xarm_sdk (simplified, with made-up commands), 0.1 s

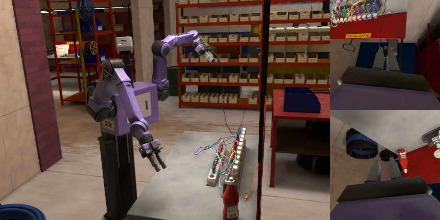R 574 -291 186, 68 -6 -73, 9 100 0, 27. L 260 557 536, 72 3 -70, -5 100 0, 13. Base. Camera 1528 -1254 859, -66 70 -29, 73 68 -5
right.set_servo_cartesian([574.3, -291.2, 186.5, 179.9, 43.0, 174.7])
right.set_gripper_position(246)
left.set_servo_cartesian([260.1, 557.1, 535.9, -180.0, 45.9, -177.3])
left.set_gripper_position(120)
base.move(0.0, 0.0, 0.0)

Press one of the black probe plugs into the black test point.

right.set_servo_cartesian([573.9, -291.1, 186.5, 179.8, 43.0, 174.7])
left.set_servo_cartesian([233.7, 562.3, 555.0, -179.9, 45.9, -173.6])
left.set_gripper_position(0)
